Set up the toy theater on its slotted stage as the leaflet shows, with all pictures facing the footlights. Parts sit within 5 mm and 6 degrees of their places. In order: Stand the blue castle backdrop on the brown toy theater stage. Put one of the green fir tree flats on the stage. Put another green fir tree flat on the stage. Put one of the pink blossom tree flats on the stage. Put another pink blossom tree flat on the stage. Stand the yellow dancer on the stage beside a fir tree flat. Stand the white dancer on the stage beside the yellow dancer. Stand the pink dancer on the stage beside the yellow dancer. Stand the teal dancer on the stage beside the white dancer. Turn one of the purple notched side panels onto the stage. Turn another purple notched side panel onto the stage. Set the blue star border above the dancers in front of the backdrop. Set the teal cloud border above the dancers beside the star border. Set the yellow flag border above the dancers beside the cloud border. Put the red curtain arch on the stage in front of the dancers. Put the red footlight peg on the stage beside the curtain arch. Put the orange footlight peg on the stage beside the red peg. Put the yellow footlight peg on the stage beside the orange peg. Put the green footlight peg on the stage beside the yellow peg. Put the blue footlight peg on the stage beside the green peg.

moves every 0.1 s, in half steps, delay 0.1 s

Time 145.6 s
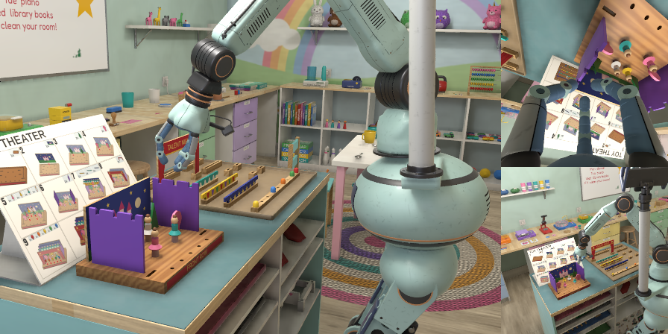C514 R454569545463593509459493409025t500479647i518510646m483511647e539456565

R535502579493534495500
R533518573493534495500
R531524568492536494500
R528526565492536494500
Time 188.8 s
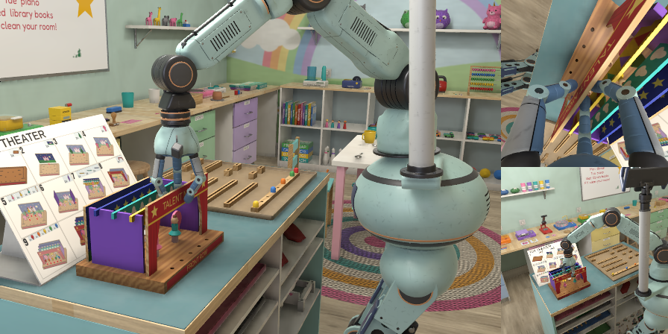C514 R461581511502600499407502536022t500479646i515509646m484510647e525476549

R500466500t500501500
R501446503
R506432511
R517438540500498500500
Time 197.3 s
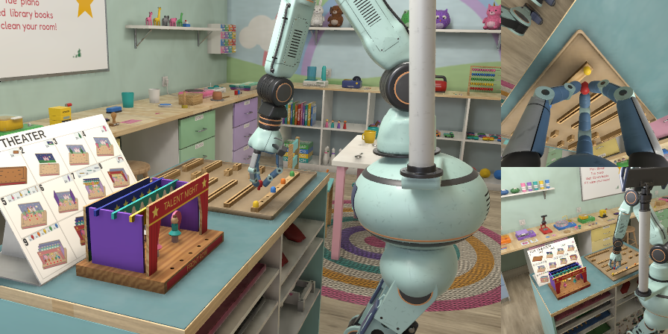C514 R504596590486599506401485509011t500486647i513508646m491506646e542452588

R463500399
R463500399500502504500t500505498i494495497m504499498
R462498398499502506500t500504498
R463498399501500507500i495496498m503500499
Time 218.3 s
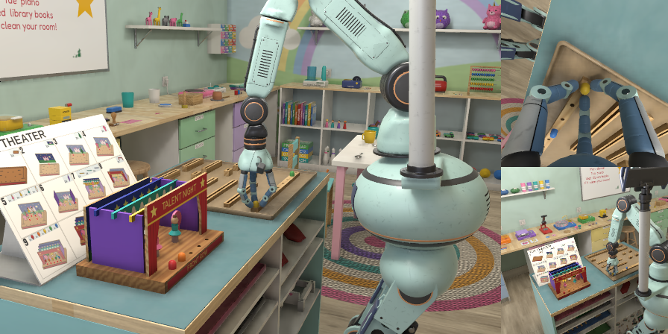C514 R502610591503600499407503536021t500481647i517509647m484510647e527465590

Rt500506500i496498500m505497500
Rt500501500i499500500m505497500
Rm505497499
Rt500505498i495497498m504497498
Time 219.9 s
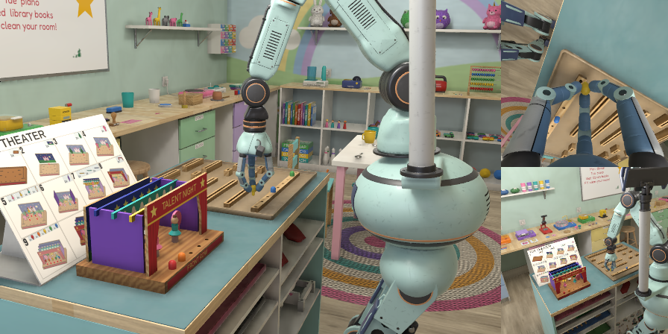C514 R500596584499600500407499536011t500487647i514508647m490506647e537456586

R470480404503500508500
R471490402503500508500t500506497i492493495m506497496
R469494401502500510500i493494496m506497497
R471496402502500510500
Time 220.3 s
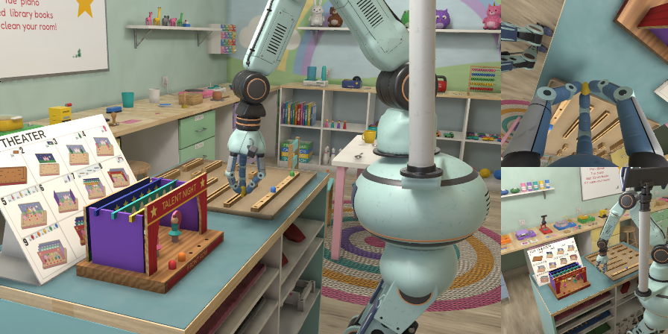C514 R493592563494600503407493536011t500487647i514508647m490506646e539454575

R471496400503500512500
R471496402503500512500
R469494401502498512500
R471496402502498510500
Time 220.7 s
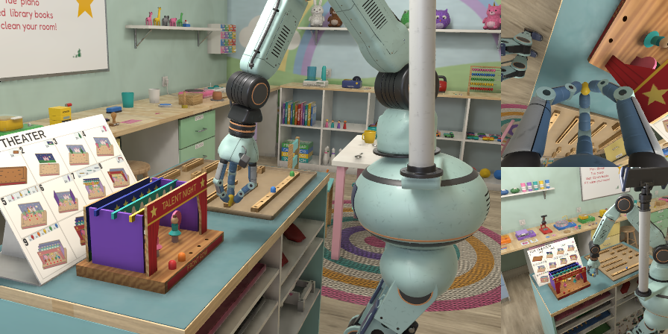C514 R486591541485599506408484535011t500487647i514508647m490506646e538457563

R468496403502500510500
R466502402502500510500
R465508406502500510500
R465520421500500509500
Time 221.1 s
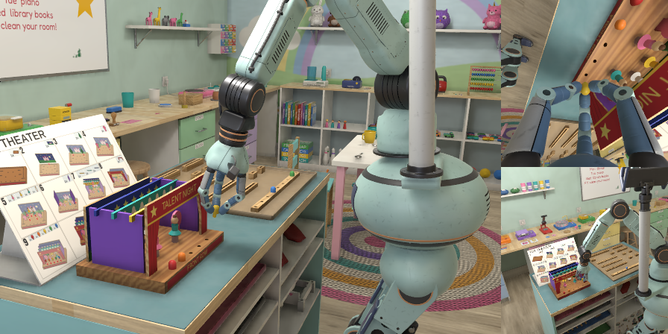C514 R479591519478597508409477534011t500487647i514508647m490506646e537462550

R464530436501500507500
R466540459
R471544481500500504500i492494496m505498498
R479538498
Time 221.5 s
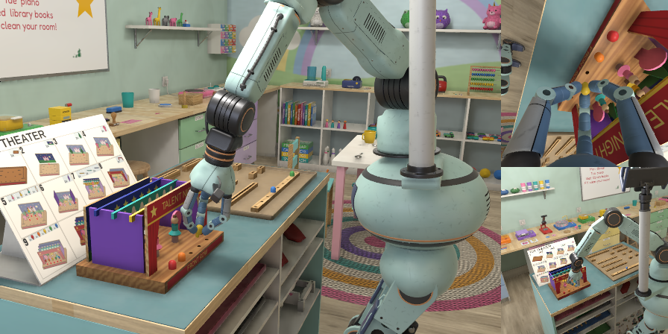C514 R471598507475596510410473534011t500487647i514508647m490506646e533472540

R488528503
R495514502
hold
R500500500
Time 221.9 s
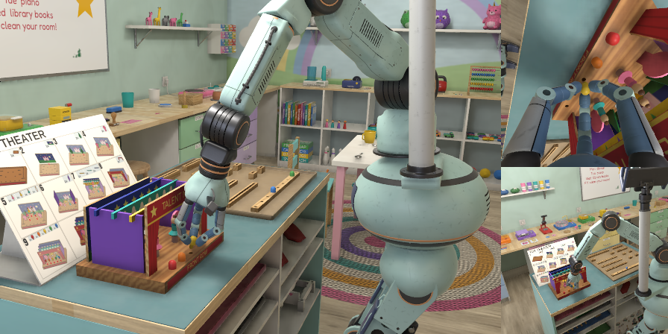C514 R469603507473596510410472534011t500487647i514508647m490506646e529478539

hold
R499502502
R499506502499498497500
R500508500498498495500
R498508499
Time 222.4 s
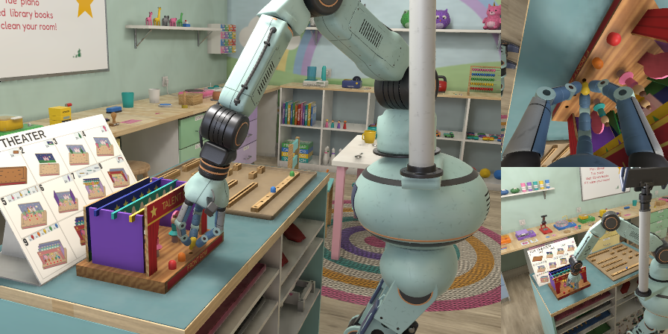C514 R469604507474596509410473534011t500487647i514508647m490506646e529478539

R499506502
R500506500
R500506500
R500506500
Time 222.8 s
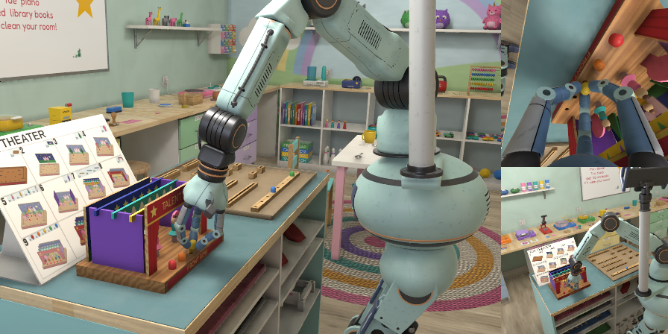C514 R469605507475597508409474534011t500487647i514508647m490506646e528479539

R500506500
R497506501
R497506503
R495506502
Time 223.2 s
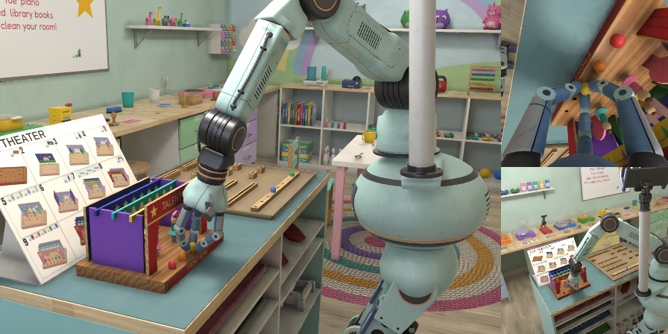C514 R469606508475597508409474534011t500487647i514508647m490506647e528480539

R495506502
hold
hold
hold
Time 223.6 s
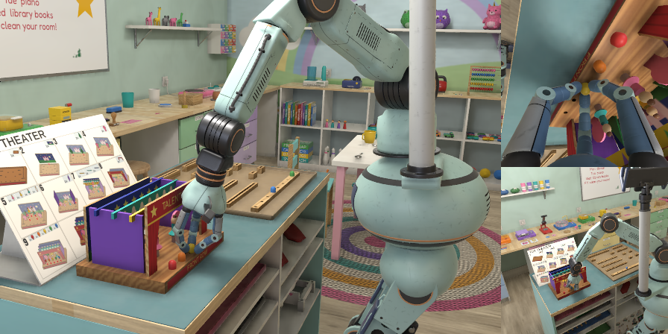C514 R468607508476597508409474534011t500487646i514507647m490507647e527481539

Rt500503499i496497498m502499499
Rt500501500i499500500m501500500
Rt500498500i502501500m498501500
Rt500496500i504502500m496502500
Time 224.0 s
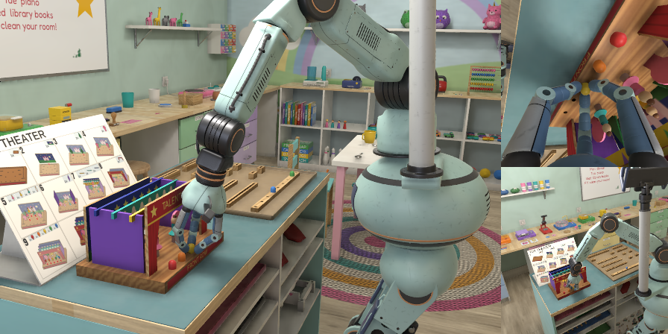C514 R468607508475597508409474534013t500486647i515508647m489507647e527481539

Rt500496499
hold
Rt500497500i500500499
Ri499500500m498501500
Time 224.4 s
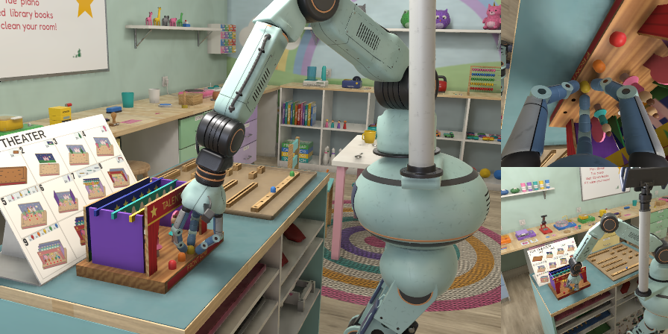C514 R468607508475597508410474534021t500482646i518509647m485509647e527481539

R503492499i499500500
R508478497
R518464504
R531454518
R538456543499502497500
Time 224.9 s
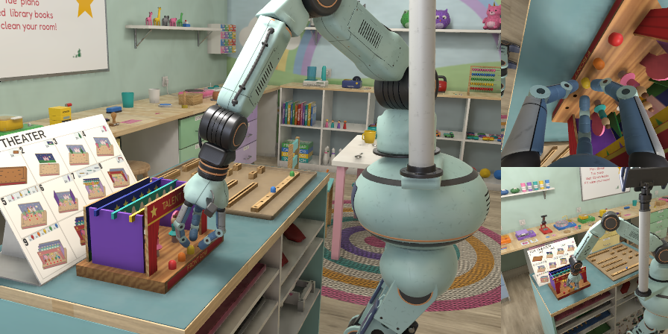C514 R470603508475597508409474534022t500481646i517509647m484510647e529477540

R542470573500504496500
R540484594500504496500
R539494600499504497500
R540500605500504496500
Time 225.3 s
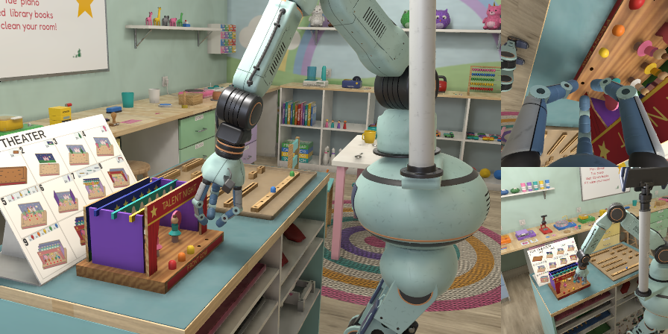C514 R478596522477597508410476536022t500481646i517509647m484510647e534466549

R538502602498504495500
R538502604498506495500
R538502604500506496500
R536502603500506496500
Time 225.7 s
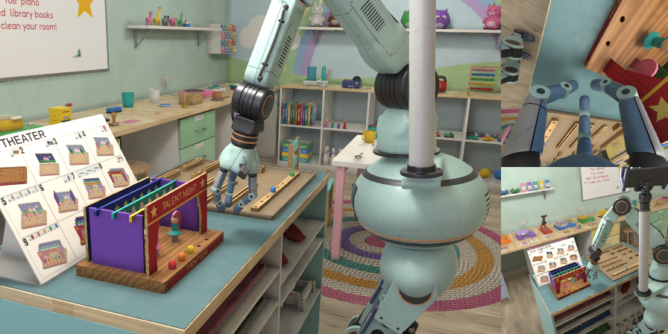C514 R487596545480598507410479539022t500481646i517509647m484510647e536459561

R538500604498506495500
R538500604498506495500
R537500601498506495500
R537502601499506493500
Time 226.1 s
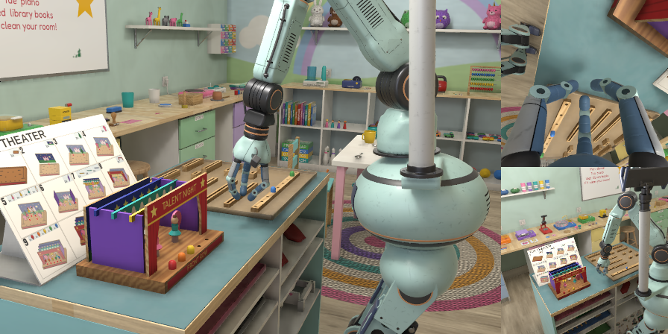C514 R495596568483598506411482543022t500481646i517509647m484510647e538455574

R537500601501506494500
R537500601500506496500
R536500603498506495500
R536500603498506495500
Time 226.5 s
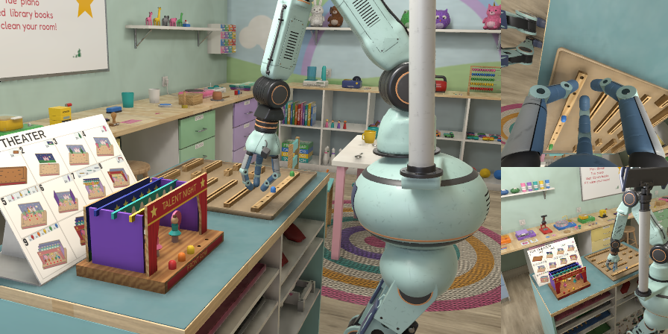C514 R504597590487599505413487547022t500481646i517509647m484510647e541453587

R536498603498506495500
R535498605498506495500
R536500603499504493500
R535500605501504494500
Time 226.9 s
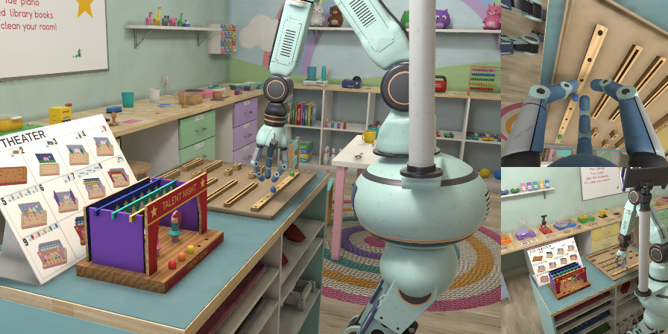C514 R512597613491600503415491552022t500481646i517509647m484510647e544453601

R536500603500504496500
R538502604500504496500
R538502604500504496500
R536502603500504496500
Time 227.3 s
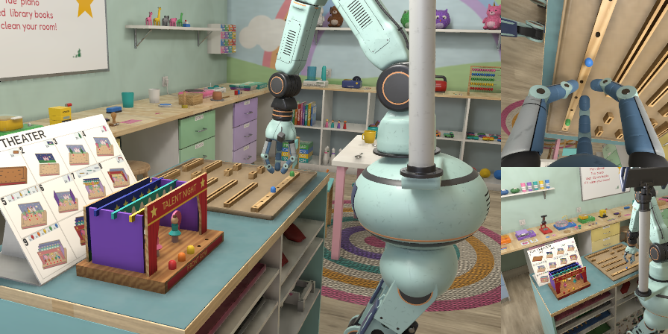C514 R520597636495600502417494555022t500481646i517509647m484510647e549454613

R536500603500504496500
R536502598500504496500
R534504593500504496500
R528510580
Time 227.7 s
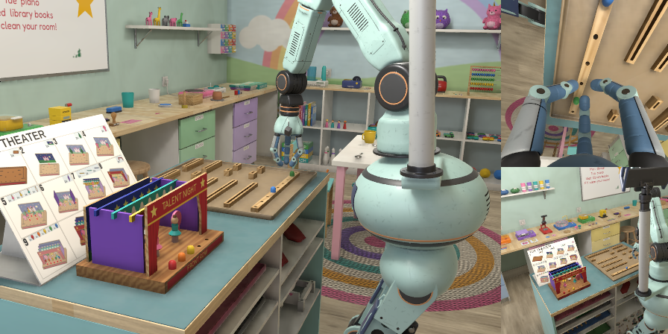C514 R528597658498600501418498558022t500481646i517509647m484510647e553458625

R522518564501502498500
R516526544
R508528521
R502522505
